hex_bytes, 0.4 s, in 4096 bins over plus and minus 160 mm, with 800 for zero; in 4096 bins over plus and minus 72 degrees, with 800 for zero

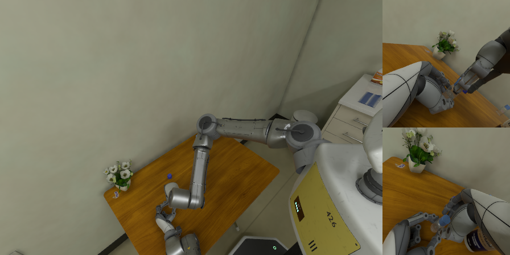R -108 938 482, -3 100 0, -32 -1 95, 34, tips 14 26 134, 25 75 135, 7 76 135, -11 75 131. L -114 985 478, 26 25 93, 96 0 -27, 21, tips 15 -29 135, 26 -66 136, 8 -66 136, -12 -47 60. Camera 1017, 0 67 74, 100 0 0

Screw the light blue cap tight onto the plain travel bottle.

80B8247B08128055B7B08800800800800800800800800800800800800800800800800800800F00800800800800800800800800800800800800
